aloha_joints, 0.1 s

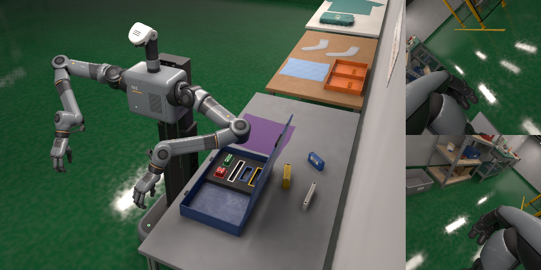R joints 63 95 -87 135 42 -39 65, 513 -229 176, 0 1 -100, 96 26 1, 50, tips 17 13 124, 27 80 125, 6 80 124, -13 40 66. L joints 16 76 -30 132 45 -59 45, 517 237 174, 0 1 -100, -97 25 0, 50, tips 17 -14 124, 27 -80 125, 6 -80 125, -16 -80 121. Torso joints 744. Base. Camera 1294 946 1237, -71 -39 -59, -47 88 -2
[0.273, 1.331, -0.531, 2.301, 0.784, -1.038, 0.783, 0.52, 0.017, -0.014, 0.124, 0.027, -0.080, 0.125, 0.006, -0.080, 0.125, -0.016, -0.080, 0.121, 1.108, 1.654, -1.514, 2.349, 0.729, -0.688, 1.139, 0.52, 0.017, 0.013, 0.124, 0.027, 0.080, 0.125, 0.006, 0.080, 0.124, -0.013, 0.040, 0.066, 0.744, 0.000, 0.000, 0.000]

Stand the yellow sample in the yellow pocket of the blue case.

[0.273, 1.331, -0.531, 2.302, 0.783, -1.038, 0.783, 0.52, 0.017, -0.013, 0.124, 0.026, -0.080, 0.125, 0.006, -0.080, 0.125, -0.016, -0.080, 0.121, 1.108, 1.655, -1.514, 2.349, 0.729, -0.688, 1.139, 0.53, 0.017, 0.013, 0.124, 0.026, 0.080, 0.125, 0.006, 0.080, 0.124, -0.013, 0.040, 0.066, 0.744, -0.063, 0.000, -0.007]
